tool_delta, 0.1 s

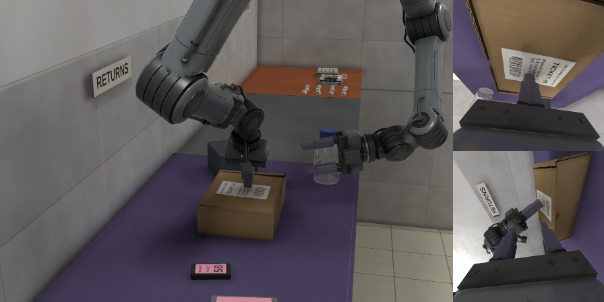R 194 484 1312, -99 17 0, 17 99 -4, 50. L 52 547 1329, 7 91 41, -98 -2 21, 0. Base. Camera 640, 0 33 94, 100 0 0

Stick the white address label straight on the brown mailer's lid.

R500500500500500500500 L501472501500500500501 B500500500
